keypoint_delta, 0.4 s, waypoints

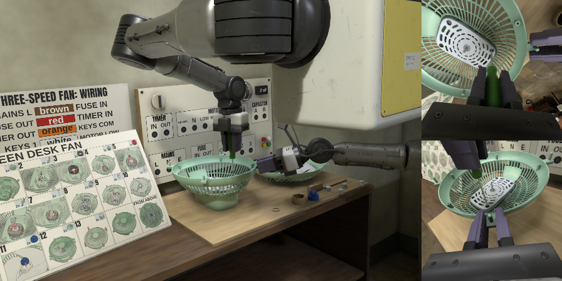R 137 298 1027, -95 26 19, 20 0 98, 16. L 49 235 1028, 0 100 0, 84 0 -54, 21. Base. Camera 431, -1 20 98, 100 6 0

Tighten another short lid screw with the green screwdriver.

R500500500501500507498500493 L498500501496500534505500464
